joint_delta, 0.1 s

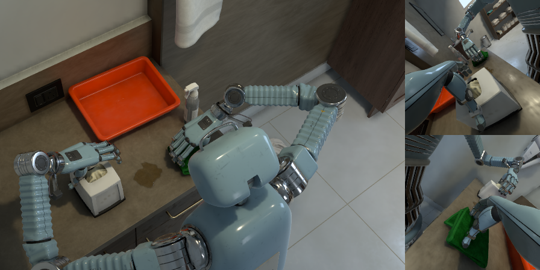R joints 50 86 -47 122 124 -49 -59, 404 -126 833, 0 0 -100, 0 100 0, 80, tips 16 41 127, 25 137 127, 6 138 127, -11 139 122, -27 142 106. L joints 45 63 -6 100 112 -92 -50, 479 192 918, 0 2 -100, -1 100 2, 108, tips 16 -10 119, 25 -170 118, 7 -170 118, -11 -171 113, -28 -166 93. Torso joints 268. Camera -252 499 2315, 39 -39 -83, -60 -79 9

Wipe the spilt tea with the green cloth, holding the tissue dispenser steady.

R491494496497491507494500t500500500i500499500m500500500r500500500l500500499 L500498499498501500499500t500500500i500500501m500500500r500500500l500499499
